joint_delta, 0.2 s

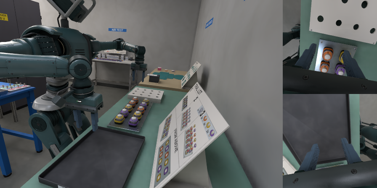R joints 106 103 -110 129 -91 85 -51, 282 -395 131, 2 11 -99, -98 21 0, 50. L joints 100 55 -102 112 -86 85 -47, 425 238 163, 0 0 -100, 98 -22 0, 60. Torso joints 441. Base. Camera 468 -857 414, -1 95 -31, 100 3 7

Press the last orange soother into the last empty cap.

L500513500498497504485500 B500500500
